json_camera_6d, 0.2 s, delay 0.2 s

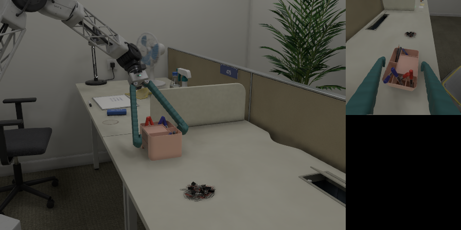R -44 89 1464, 38 86 -35, -89 23 -39, 181. Camera 571, 0 -96 -29
{"arm": {"position": [-0.044, 0.089, 1.464], "rotation": [0.254, -0.455, -0.854, -0.891, 0.233, -0.389], "gripper": 0.181}}

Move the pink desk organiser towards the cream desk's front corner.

{"arm": {"position": [-0.049, 0.068, 1.473], "rotation": [0.255, -0.455, -0.854, -0.891, 0.232, -0.390], "gripper": 0.182}}
